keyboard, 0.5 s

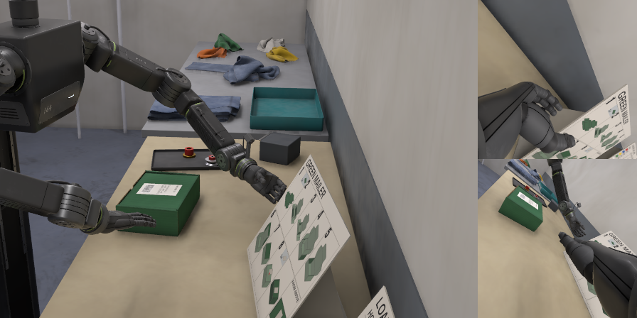R -242 645 1159, 13 97 19, 55 -23 80, 25, tips 46 87 63, 22 121 81, 4 129 85, -15 121 82, -34 104 71. L 98 633 1464, 11 -12 -99, -87 -50 -4, 40, tips 13 -10 104, 18 -64 105, 4 -64 105, -11 -64 103, -24 -66 92. Base. Camera 787, 1 36 93, 100 -2 0

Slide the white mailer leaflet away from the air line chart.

L> a56 r38 w39 z21 index 0 -8 1 middle 0 -6 0 ring 0 -7 0 little 1 -8 -2
